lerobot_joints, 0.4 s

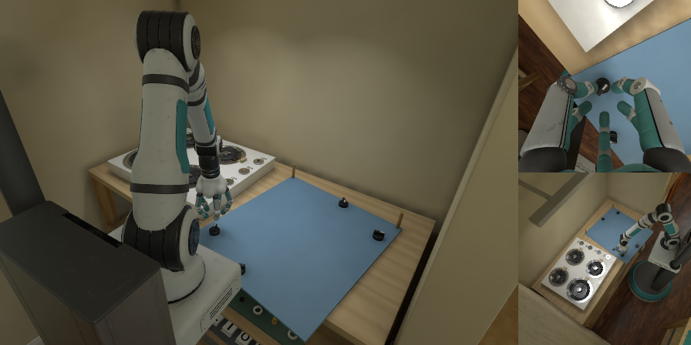R joints -28 22 127 -1 31 120, 427 191 96, 1 0 -100, -3 -100 0, 44, tips 0 -30 146, 29 -9 147, 18 24 146, -18 24 146, -28 -9 147. Torso joints 773. Base. Camera -222 -376 761, 74 44 -51, 52 -85 2
{"j1.pos": -27.6, "j2.pos": 21.8, "j3.pos": 126.8, "j4.pos": -0.6, "j5.pos": 31.1, "j6.pos": 119.8, "grip.pos": 28, "thumb_x.pos": 0.0, "thumb_y.pos": -30.0, "thumb_z.pos": 146.5, "index_x.pos": 28.7, "index_y.pos": -9.4, "index_z.pos": 146.7, "middle_x.pos": 17.6, "middle_y.pos": 23.9, "middle_z.pos": 146.4, "ring_x.pos": -18.1, "ring_y.pos": 24.4, "ring_z.pos": 146.3, "little_x.pos": -28.3, "little_y.pos": -9.5, "little_z.pos": 146.6, "t1.pos": 772.5, "forward.pos": 0.0, "left.pos": 0.0, "turn_left.pos": 0.0}

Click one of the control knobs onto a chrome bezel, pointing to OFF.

{"j1.pos": -27.5, "j2.pos": 22.2, "j3.pos": 128.6, "j4.pos": -0.3, "j5.pos": 29.2, "j6.pos": 119.0, "grip.pos": 28, "thumb_x.pos": 0.0, "thumb_y.pos": -30.2, "thumb_z.pos": 146.5, "index_x.pos": 29.4, "index_y.pos": -9.8, "index_z.pos": 146.9, "middle_x.pos": 18.0, "middle_y.pos": 24.3, "middle_z.pos": 146.5, "ring_x.pos": -18.3, "ring_y.pos": 24.9, "ring_z.pos": 146.4, "little_x.pos": -28.7, "little_y.pos": -9.7, "little_z.pos": 146.7, "t1.pos": 772.5, "forward.pos": 0.0, "left.pos": 0.0, "turn_left.pos": 0.0}
